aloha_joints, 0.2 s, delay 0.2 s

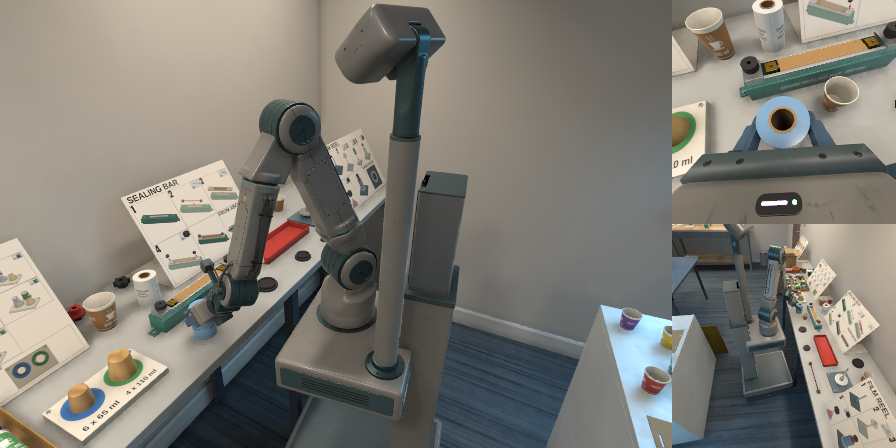R joints -48 17 7 145 -90 47 -25, 386 182 54, 70 -24 -68, -33 -94 0, 59. Torso joints 424. Base. Camera -177 815 694, 28 -85 -44, -95 -32 1
[-0.839, 0.297, 0.115, 2.532, -1.566, 0.818, -0.436, 0.54, 0.424, 0.000, 0.000, 0.000]

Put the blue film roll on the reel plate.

[-0.821, 0.209, 0.120, 2.467, -1.389, 0.838, -0.640, 0.44, 0.424, 0.000, 0.000, 0.000]
